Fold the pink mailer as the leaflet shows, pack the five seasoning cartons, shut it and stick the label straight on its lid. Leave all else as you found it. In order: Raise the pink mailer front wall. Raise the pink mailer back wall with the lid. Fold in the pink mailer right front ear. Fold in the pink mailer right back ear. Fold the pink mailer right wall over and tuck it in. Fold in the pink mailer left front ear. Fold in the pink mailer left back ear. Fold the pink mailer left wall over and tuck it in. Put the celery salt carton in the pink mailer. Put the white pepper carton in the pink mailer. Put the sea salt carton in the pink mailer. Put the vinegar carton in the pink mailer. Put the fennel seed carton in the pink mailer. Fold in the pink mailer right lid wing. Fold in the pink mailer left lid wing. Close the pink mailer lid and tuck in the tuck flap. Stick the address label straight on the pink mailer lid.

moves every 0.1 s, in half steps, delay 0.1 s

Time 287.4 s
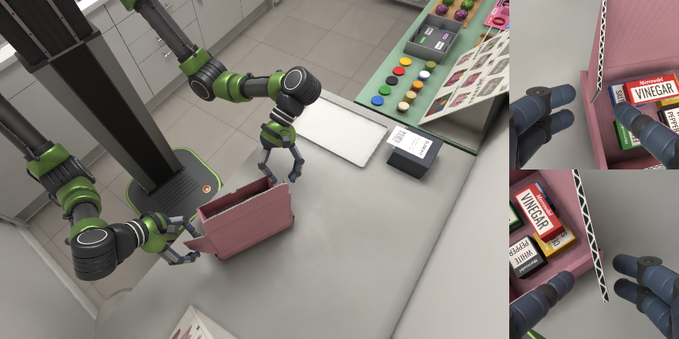C561 R442680297556583497494500400031t500476645i512524647m488524647e354664341 L501673337507576436401496485031t500525645i512477646m488476647e447660422

L504496470
L504496472
R500498500 L502496476
L500496482
L500496490
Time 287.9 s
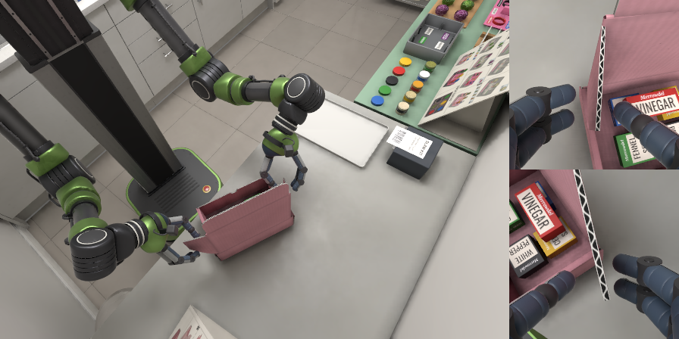C561 R442680297556583497494500400031t500476645i512524647m488524647e354664341 L502672332507577436401496484031t500525645i512477646m488476647e449658419

hold
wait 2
R498498500500500498500t500504500i500495500m500494500 L498498500502500500500t500496500i500505500m500505500
R498500498
R498500496500498496500t500504500i500495500m500494500 Lt500496500i500505500m500505500
R498498496500496496500t500504500i500495500m500494500 L500498500502500500500t500496500i500505500m500505500
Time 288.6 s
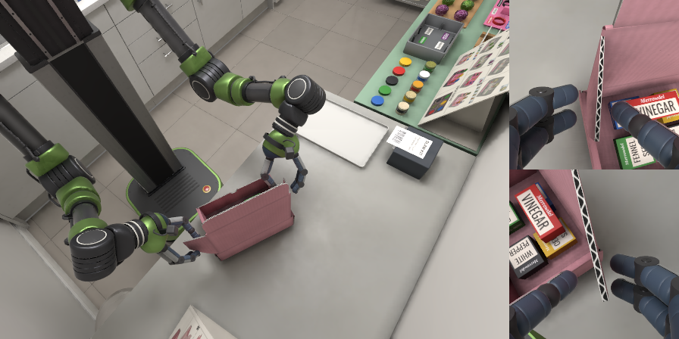C561 R442680297556583497494500400025t500478645i512521647m488520647e354664341 L502672331507577437401496484025t500522645i512480646m488480647e449657418

R498498496t500504500i500495500m500494500 Lt500496500i500505500m500505500
R498498496500498496500t500504500i500495500m500494500 L500496498502500502500t500496500i500505500m500505500
R498498496t500504501i500495500m500494500 Lt500496500i500505500m500505500
R498498496500498496500t500504500i500495500m500494499 Lt500496500i500505500m500505500
Rt500505500i500495500m500499499 Lt500496500i500505500m500505500
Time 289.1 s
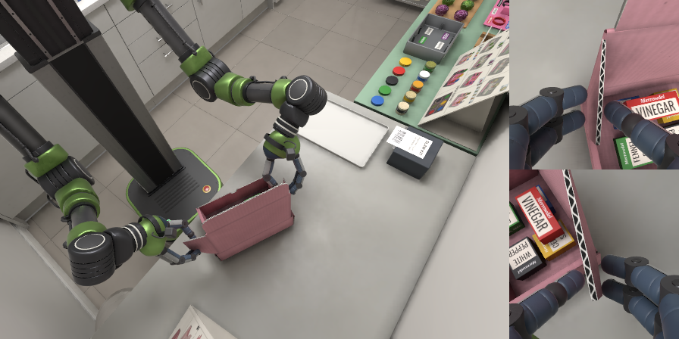C561 R442680296559581498496500400010t500485646i512513647m488511647e354664340 L502672330506578438401496484011t500516645i512487647m488487647e450656417

Rt500506500i500495500 Lt500496500i500505500m500505500
Rt500505500i500495500m500501500 Lt500496500i500505500m500505500
Rt500505500i500495500 Lt500496500i500505500m500505500
Rt500505498i500496498m500496499 L498498502502498500500t500496501i500501500
R500498500t500516491i500487493m500487494 L496498502502496500500t500495498i500505498m500505498
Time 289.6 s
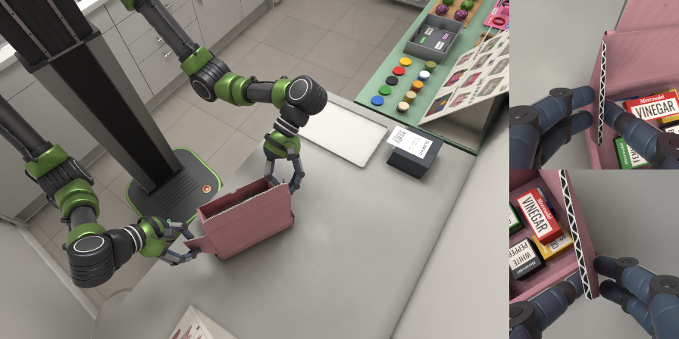C561 R442680296559580499497500400001t500491646i512508647m488511647e354664340 L502672330506578438401496484001t500511645i512492647m488493647e450656417

R504498498500502502500t500526483i500479487m500479489 L494498504500492500500t500484491i500514493m500513493
R508496498502502506500t500528481i500476486m500477488 L494498508500486500500t500474482i500523487m500522487
R512496498504504508500 L492498510498480500500t500472481i500524486m500524486
R516496498504506508500t500526483m500477488 L490498512500476500500
R518498496502512504500 L486498514498472500500t500473483
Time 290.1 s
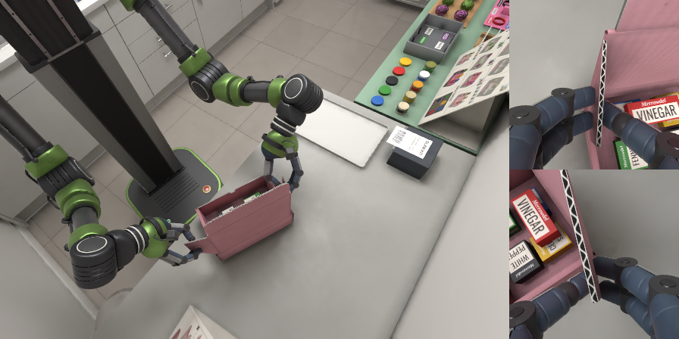C561 R443680295557582499496501400000t500494644i512506646m488509646e356663339 L502672331511578439403496477000t500508644i512494646m488495646e448658419

R522498496502518500500 L484498516500470500500
R524500498502524498500 L482498516498466502500
R528498500502526498500 L480498514498464502500
R530498500502528498500 L478498514498462500500
R532498500502528498500 L478498514498460500500
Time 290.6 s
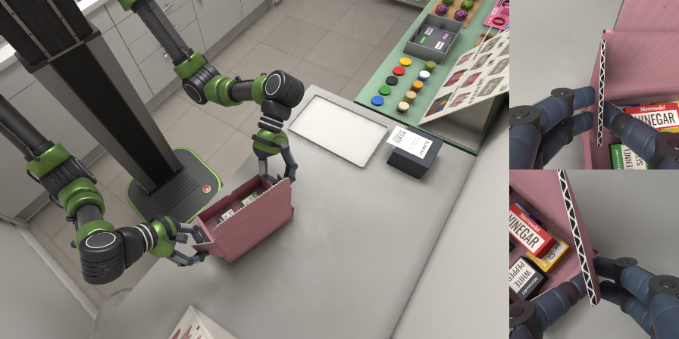C561 R448680294555583493483503402000t500494644i512506646m488509646e357662340 L500672334525578443411495455000t500508644i512494646m488495646e440665423

R534500500502528498500 L478500512498460500500
R534500502502528498500 L476500510498462500500
R532498504502528498500 L478498508500464500500
R532498506502526498500 L478498508500466500500
R530498506500524496500 L480498506498468500500
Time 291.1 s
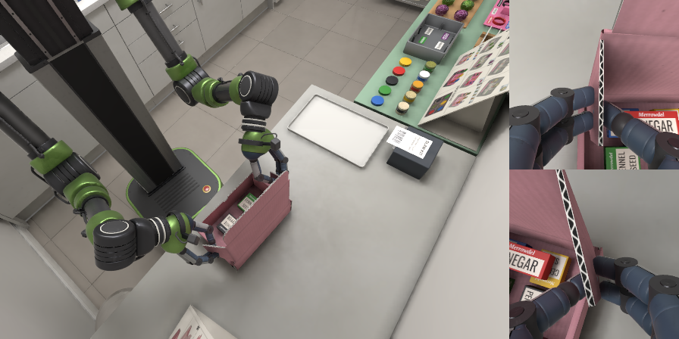C561 R455680293553583482463504407000t500494644i512506646m488509646e359663342 L496672337540578452428495431000t500508644i512494646m488495646e430670427

R526500506500520496500 L480498506498472500500
R522500506500516498500 L482498504498476500500
R518498506502514498500 L484498502498482500500
R512498504502510500500 L488498502498486500500
R508498504 L492498500500492500500
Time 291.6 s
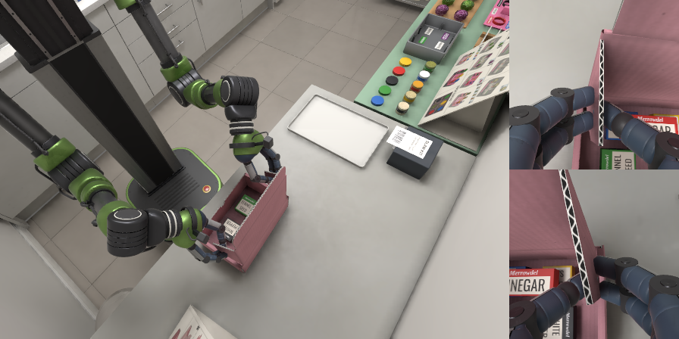C561 R461680294551582475448505414000t500494644i512506646m488509646e360663345 L493672339550578462445494417000t500508644i512494646m488495646e424673429

R504498504500504500500 L494498500500496500500
hold
hold
hold
R498500506 L494498500498498500500
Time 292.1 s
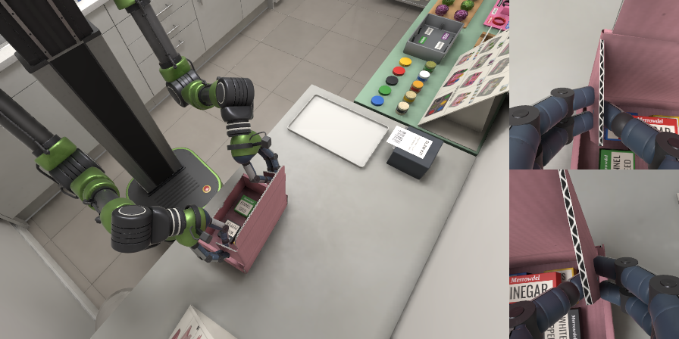C561 R462680294550582473446505416000t500494644i512506646m488509646e361663345 L493672339551578463447495415000t500508644i512494646m488495646e423673429

R498500510500502498500 L492500504498494500500i500525486
R496502514498502494500 L486502508496490494500
R490506518494502488500 L480504514492490488500
R486512520490502480500t500525484i500476486 L474510516488492482500
R484516520486504476500 L472514516484496476500
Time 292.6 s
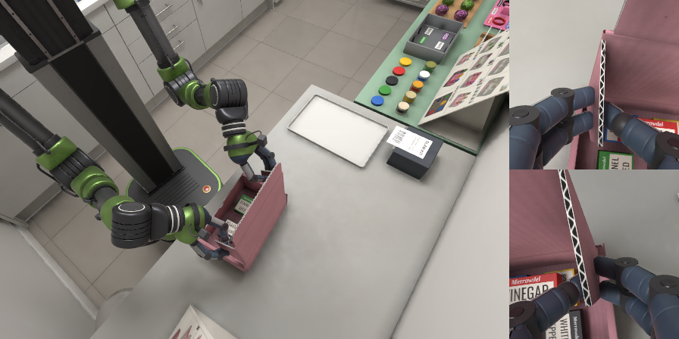C561 R461681295553579471445506417000t500494644i512506646m488509646e359665347 L491672340556575464452494412000t500508644i512494646m488495646e420675431

R482518518484504472500 L472518516482500474500
R484518516484502472500 L474520514482500472500
R486518512486500476500 L478518512484500476500
R488516510488498482500 L482516510488500480500
R492510506492498488500
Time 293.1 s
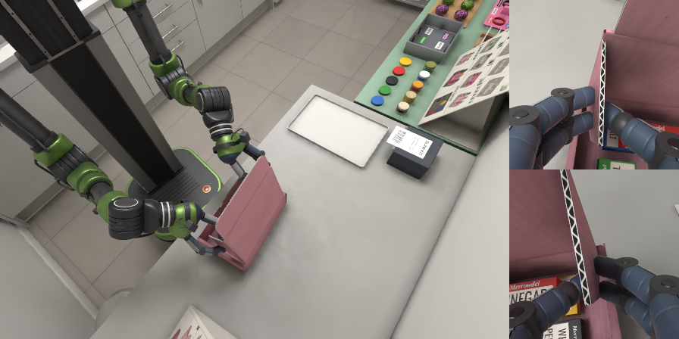C561 R459684298566565462444507417000t500494644i512507646m488509646e348672356 L486675343569559458452493412000t500508644i512494646m488495646e408679443

L492506502496502494500
L496504500
hold
hold
R498502508500500498500 L492504506500502498500
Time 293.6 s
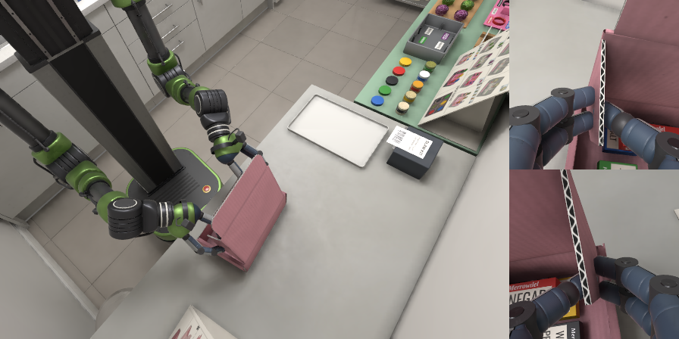C561 R458685298568561460445507417000t500494644i512507646m488509646e345674358 L485676344571555456452492413000t500508644i512494646m488495646e406679447

R496506510500502494500 L486506510498502494500
R494508514498506488500 L484510512496504488500
R492512514494506482500 L482514512494508484500
R492516514490504478500 L482520510490508478500
R490522512486502476500 L480524510488506476500
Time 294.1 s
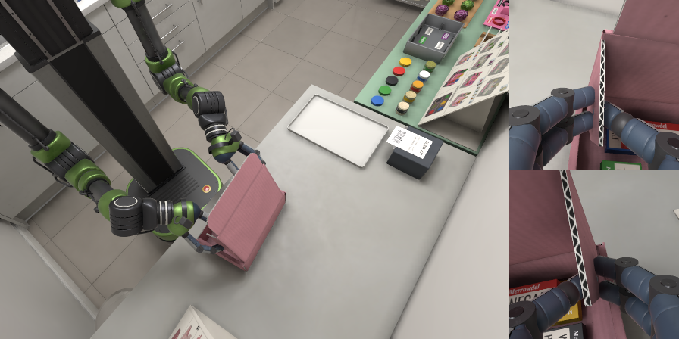C561 R458686299571555457443510419000t500494644i512507646m488509646e342675361 L483678345573549453449494414000t500508644i512494646m488495646e402680451

R488524510484500474500 L478528510484502472500
R488526508484500472500 L480530510484502472500
R490526506484498474500 L480530508484502474500
R490522506484496478500 L484528506488502478500
R492518504486494486500 L488522504490500482500
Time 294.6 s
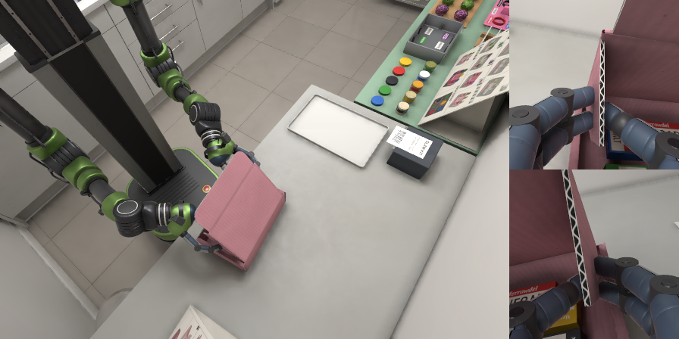C561 R456690301580536451445511418000t500494644i512507646m488509646e335678367 L480682347580529448447494415000t500508644i512494646m488495646e396679460

R494512502488492492500 L492516504494500488500t500474484
R496506502492494496500
L496506500
hold
hold
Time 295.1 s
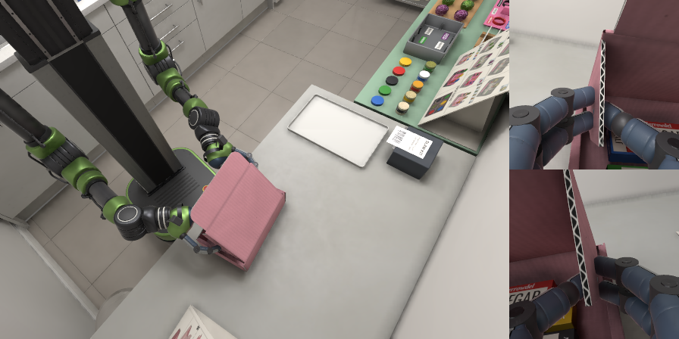C561 R455692301583528452448509415000t500494644i512507646m488508646e333678368 L479684348582522448447495415000t500508644i512494646m488495646e394679463

R498500502498496502500 Lt500480489i500519490m500518491
R498500500496492502500 Lt500493497i500507497m500506497
R498500500496490502500 Lt500501500i500499500m500499500
R498500500496490504500t500524485i500475485m500477487 Lt500502500i500498500m500498500
R498500500494490504500 Lt500503500i500497500m500497500
R496500500494490504500 L498502502500502500500t500503500i500497500m500496500
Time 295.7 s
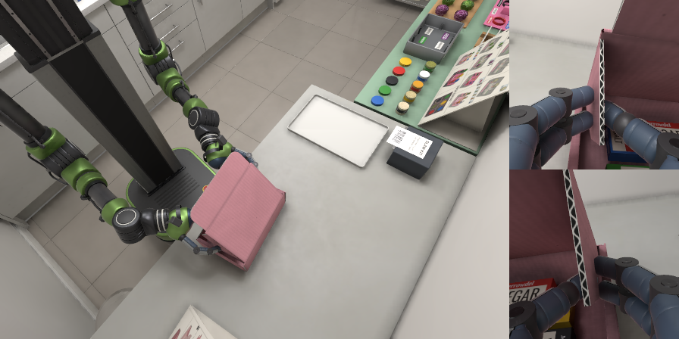C561 R455692300585528454451507413000t500494644i512507646m488508645e334678367 L479684348582522447447495415001t500511645i512492647m488493646e394679463

R496502500496492504500 L492498508502508504500t500513501i500486500m500485500
R498502502 L484494514506514508500i500485500
L476490522510520514500i500489500
L470486528514526518500m500495500
L468486534516530520500i500499500
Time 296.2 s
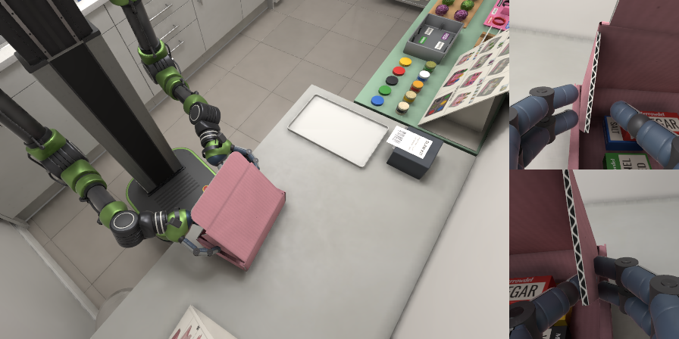C561 R455692300586528457455503411000t500494644i512506646m488508645e334678365 L477684349577527443442495419028t500523645i512477647m488479646e392679465

L472482540516532518500
L492464552516536502500
L518442562514542484500
L538420560512550468500
L548406546512556458500
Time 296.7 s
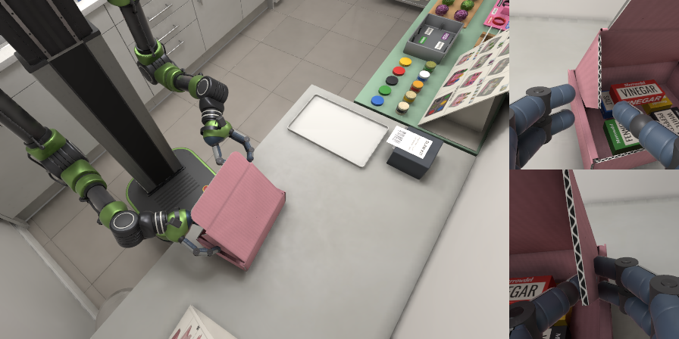C561 R455692300586528457455503411000t500494644i512506646m488508645e334678365 L473679358559538429424500435030t500524645i512476647m488477646e389679463

L550398514512564450500
L550396484514568446500
L544400456514568446500
L532406438514564452500
L506428418512548464500
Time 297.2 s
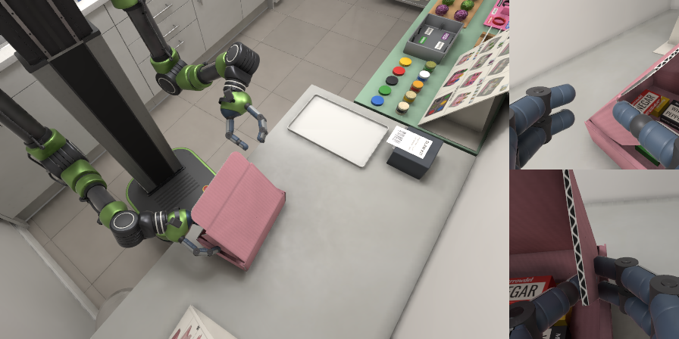C561 R455692300586528457455503411000t500494644i512506646m488508645e334678365 L482658360534529411409534477030t500524645i512476647m488477646e412679448

L482452404508530478500
L464472396504516488500
L456480394502510492500
L454484394500508494500
L452486394500506494500
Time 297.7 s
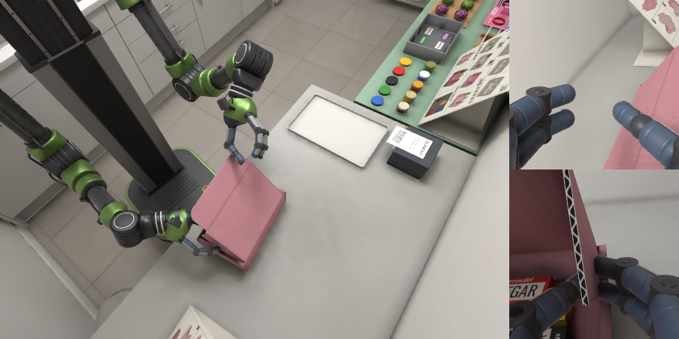C561 R455692300586528457455503411000t500494644i512506646m488508645e334678365 L479648340517530406414551501030t500524645i512476647m488477646e428673433

L450492396500506494500
L448500400
L450510418500504498500
L456518442
L472514468
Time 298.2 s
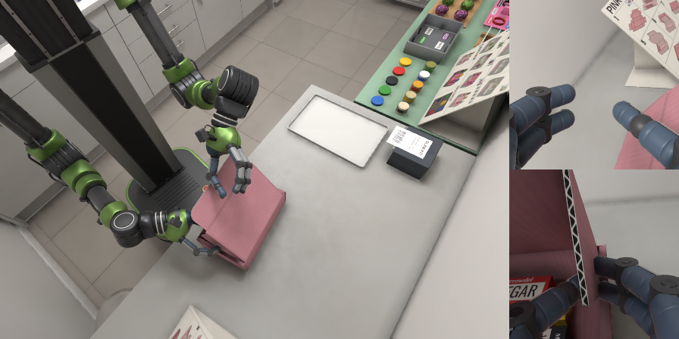C561 R455692300586528457455503411000t500493644i512506645m488508645e334678365 L469648317514530406416554504030t500524645i512476647m488477646e428670423

hold
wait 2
Lt500501500
hold
L494500502
L488502504
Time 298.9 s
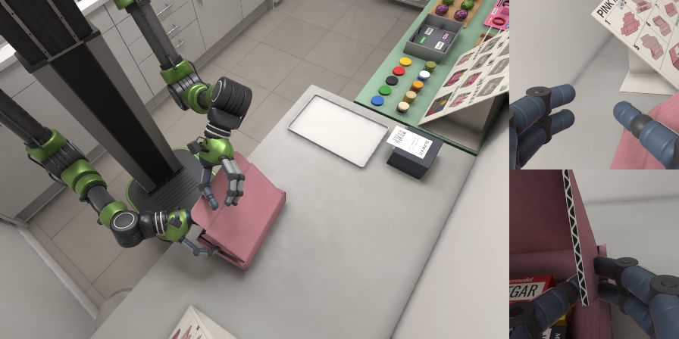C561 R455692300586528457455503411000t500493644i512506645m488508645e334678365 L466649313514530406416554505031t500525645i512476647m488477646e427670421

L478504506500500498500
L472508508
L466510510
L462512510
L462512512498498498500
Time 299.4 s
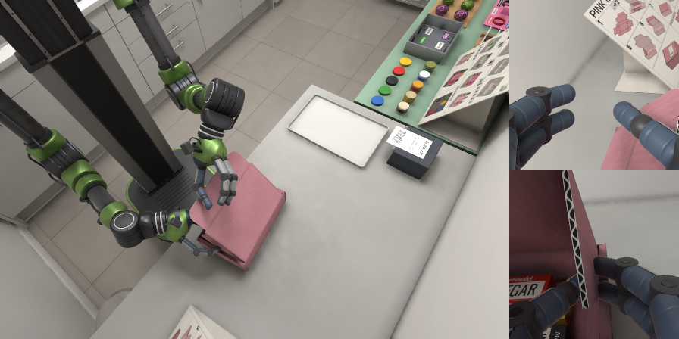C561 R455692300586528458455503411000t500493644i512506645m488508645e334678366 L461651314514530406416554505031t500525645i512476647m488477646e424671423

L466518514
L470522514
L474526514
L476530512
L482536512t500503501
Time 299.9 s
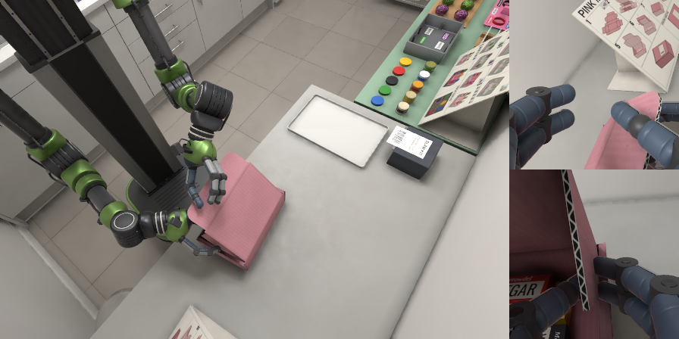C561 R455693300586528458455503411000t500493644i512506645m488508645e334678366 L454655317515529406416555504029t500523645i512476647m488477646e419674428

L486538508
L490540508t500504501
L494542504t500504501
L500546502
L506546498t500505501
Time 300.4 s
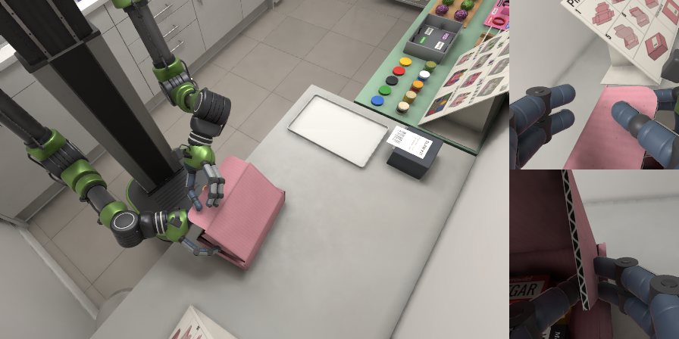C561 R455693300586528458455503411000t500493644i512506645m488508645e334678366 L452663318515529406416555504029t500523645i512476647m488477646e415676433

L514546492
R500496500500498502500 L522542488502500502500
R500494500500496504500 L530536482504500504500t500505501
R500492500500496506500 L534528482
R500490500502498508500 L532518482504500504500m500503500
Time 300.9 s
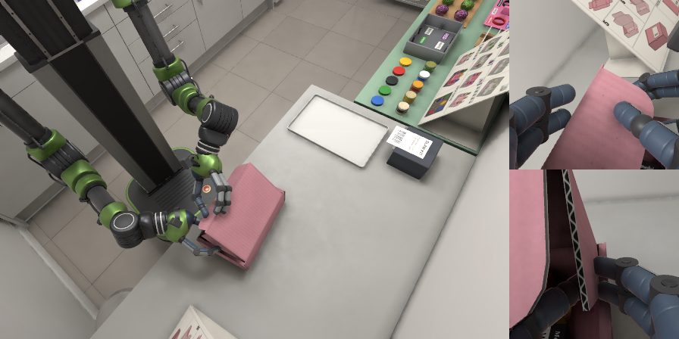C561 R455692300586530459456503410000t500493644i512506645m488508645e335677365 L457671315514530406415553505033t500526646i512476647m488474647e416676432

L524510488m500503500
R498494502 Lt500500499i500501500m500502500
Lt500494498i500504499m500503499
Lt500492498i500505499m500504499
hold
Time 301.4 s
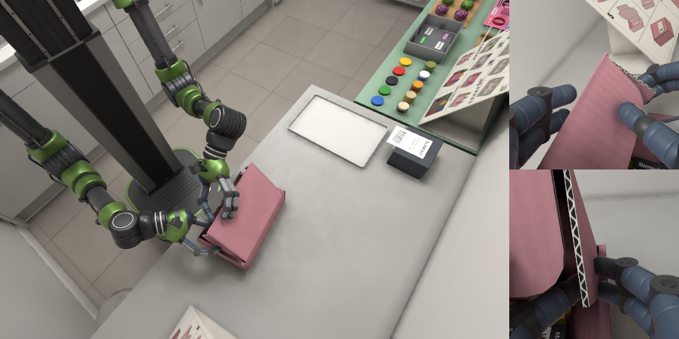C561 R455691299585532459456502410000t500493644i512506645m488508645e335677364 L459672314513531406415552505033t500527645i512478646m488475647e418675430

L502502502t500493498
Lt500492498i500503499m500506498
Lt500492498m500507498
Rt500517491i500483491m500485493 Lt500492499i500504499m500508498
R496500502t500504498i500496498m500496498 Lt500492498i500505499m500509498
